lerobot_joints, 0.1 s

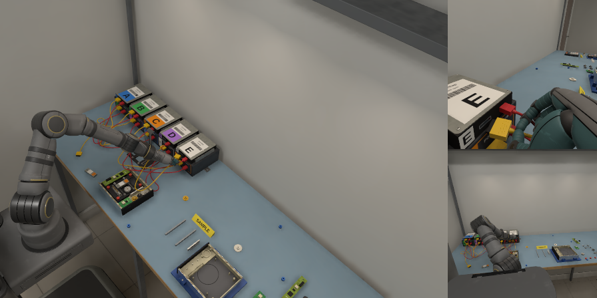R joints -44 48 -43 102 117 -22 -4, 611 -36 78, 68 0 -74, 8 -99 7, 0, tips 15 32 91, 16 42 92, 6 38 53. Torso joints 564. Base. Camera -51 -797 1203, 55 43 -72, 69 -72 10
{"j1.pos": -44.1, "j2.pos": 48.0, "j3.pos": -43.0, "j4.pos": 102.3, "j5.pos": 116.6, "j6.pos": -21.8, "j7.pos": -4.2, "grip.pos": 0, "thumb_x.pos": 14.9, "thumb_y.pos": 31.7, "thumb_z.pos": 91.1, "index_x.pos": 16.4, "index_y.pos": 42.3, "index_z.pos": 92.0, "middle_x.pos": 5.6, "middle_y.pos": 37.9, "middle_z.pos": 52.9, "t1.pos": 563.8, "forward.pos": 0.0, "left.pos": 0.0, "turn_left.pos": 0.0}

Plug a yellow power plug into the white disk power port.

{"j1.pos": -43.7, "j2.pos": 48.0, "j3.pos": -42.6, "j4.pos": 101.8, "j5.pos": 116.9, "j6.pos": -22.1, "j7.pos": -4.7, "grip.pos": 1, "thumb_x.pos": 15.5, "thumb_y.pos": 41.1, "thumb_z.pos": 85.5, "index_x.pos": 17.9, "index_y.pos": 33.5, "index_z.pos": 85.4, "middle_x.pos": 5.6, "middle_y.pos": 38.0, "middle_z.pos": 52.8, "t1.pos": 563.8, "forward.pos": 0.0, "left.pos": 0.0, "turn_left.pos": 0.0}
